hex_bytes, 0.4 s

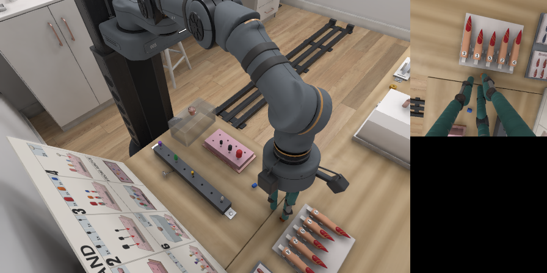R 161 553 223, 10 99 -13, 14 -14 -98, 24. Base. Camera 577, -3 78 63, 100 4 0

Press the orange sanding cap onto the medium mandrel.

7B9795804800800800CF0800800800
